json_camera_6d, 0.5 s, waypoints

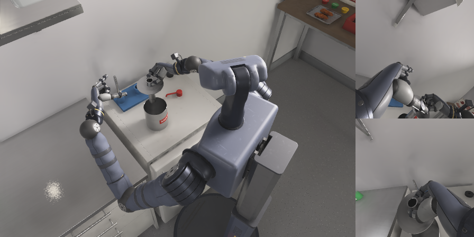R -128 -177 1306, -69 70 21, -51 -67 54, 16, tips 14 26 124, 15 68 125, 6 45 63, -10 42 56, -22 41 51. L -255 -134 1125, 67 -50 54, 71 65 -28, 72, tips 15 12 123, 16 -105 124, 6 -44 74, -10 -40 67, -21 -39 59. Base. Camera 1220, -3 -61 -79
{"right": {"position": [-0.128, -0.177, 1.306], "rotation": [-0.512, -0.264, -0.817, -0.514, -0.668, 0.538], "gripper": 0.016, "thumb": [0.014, 0.026, 0.124], "index": [0.015, 0.068, 0.125], "middle": [0.006, 0.045, 0.063], "ring": [-0.010, 0.042, 0.056], "little": [-0.022, 0.041, 0.051]}, "left": {"position": [-0.255, -0.134, 1.125], "rotation": [0.208, -0.571, -0.794, 0.708, 0.648, -0.280], "gripper": 0.072, "thumb": [0.015, 0.012, 0.123], "index": [0.016, -0.105, 0.124], "middle": [0.006, -0.044, 0.074], "ring": [-0.010, -0.040, 0.067], "little": [-0.021, -0.039, 0.059]}, "base": [0.000, 0.000, 0.000]}

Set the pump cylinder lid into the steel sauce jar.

{"right": {"position": [-0.115, -0.133, 1.334], "rotation": [-0.501, -0.251, -0.828, -0.541, -0.656, 0.527], "gripper": 0.000, "thumb": [0.017, 0.047, 0.117], "index": [0.018, 0.047, 0.118], "middle": [0.006, 0.045, 0.063], "ring": [-0.010, 0.042, 0.056], "little": [-0.021, 0.041, 0.051]}, "left": {"position": [-0.255, -0.134, 1.125], "rotation": [0.208, -0.572, -0.794, 0.709, 0.647, -0.280], "gripper": 0.072, "thumb": [0.015, 0.012, 0.123], "index": [0.016, -0.106, 0.124], "middle": [0.006, -0.043, 0.075], "ring": [-0.010, -0.040, 0.067], "little": [-0.021, -0.039, 0.059]}, "base": [0.000, 0.000, 0.000]}
